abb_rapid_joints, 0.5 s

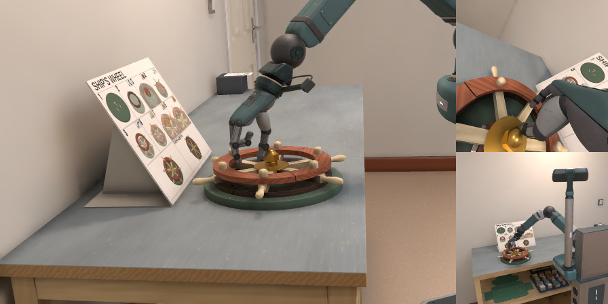R joints -38 43 86 14 0, 576 428 76, 0 0 -100, 78 62 0, 21, tips 13 25 123, 15 78 126, 7 43 74. Torso joints 597. Base. Camera 340 1669 417, 22 -94 -25, -98 -21 -7
MoveAbsJ [-38.3,43.4,86.2,13.6,0.0], vmax, fine, tool0;
g_MoveTo 20.6;
Set_thumb [13.3,24.9,123.2];
Set_index [14.9,77.6,125.9];
Set_middle [6.6,43.4,74.0];
Set_torso [597.3];
Set_base [0.0,0.0,0.0];

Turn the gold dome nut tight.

MoveAbsJ [-37.8,40.2,92.3,10.8,-0.1], vmax, fine, tool0;
g_MoveTo 33.1;
Set_thumb [12.3,12.0,124.6];
Set_middle [6.6,43.5,74.1];
